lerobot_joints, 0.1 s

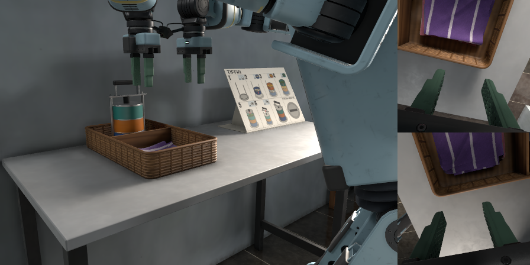R joints 119 18 -91 97 100 -92 10, 447 -33 248, 0 -2 -100, 94 -35 1, 50. L joints 128 29 -106 93 107 -83 -50, 507 138 249, 1 0 -100, -94 35 -1, 50. Torso joints 469. Base. Camera -42 813 304, 48 -85 -22, -87 -49 0
{"right_j1.pos": 118.9, "right_j2.pos": 17.9, "right_j3.pos": -91.3, "right_j4.pos": 97.2, "right_j5.pos": 99.9, "right_j6.pos": -91.8, "right_j7.pos": 9.8, "right_grip.pos": 45, "left_j1.pos": 128.4, "left_j2.pos": 29.4, "left_j3.pos": -106.3, "left_j4.pos": 93.4, "left_j5.pos": 106.6, "left_j6.pos": -82.8, "left_j7.pos": -49.9, "left_grip.pos": 46, "t1.pos": 468.6, "forward.pos": 0.0, "left.pos": 0.0, "turn_left.pos": 0.0}

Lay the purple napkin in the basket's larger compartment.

{"right_j1.pos": 120.0, "right_j2.pos": 18.2, "right_j3.pos": -90.1, "right_j4.pos": 99.0, "right_j5.pos": 101.7, "right_j6.pos": -93.0, "right_j7.pos": 11.5, "right_grip.pos": 45, "left_j1.pos": 130.7, "left_j2.pos": 31.0, "left_j3.pos": -106.8, "left_j4.pos": 95.3, "left_j5.pos": 108.5, "left_j6.pos": -83.6, "left_j7.pos": -50.0, "left_grip.pos": 46, "t1.pos": 468.7, "forward.pos": 0.1, "left.pos": -0.1, "turn_left.pos": 0.0}
